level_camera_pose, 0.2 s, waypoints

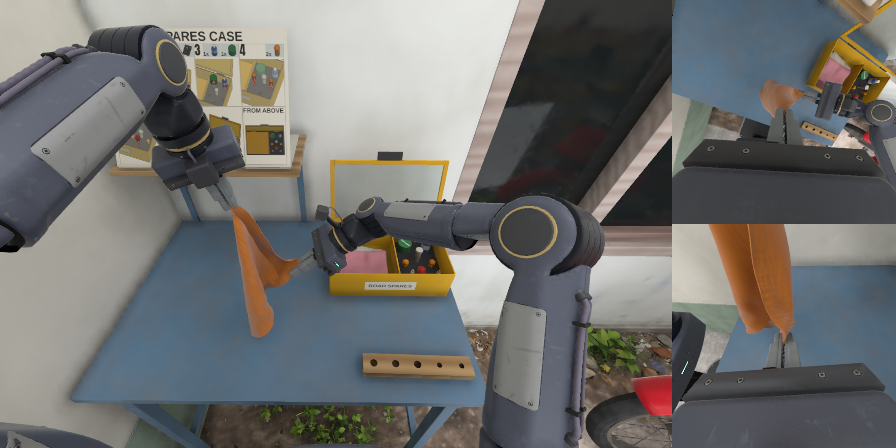R -94 517 424, -80 57 -17, -19 3 98, 2. L -184 290 388, 11 97 21, 93 -18 33, 2. Base. Head 0 41. Camera 696, 0 66 75, 100 0 0
R476629356420557483481503598002 L454573347511597521593482533002 B500500500 E500500

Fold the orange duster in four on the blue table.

R478627358424563485483503598000 L450574349515596522596480518006
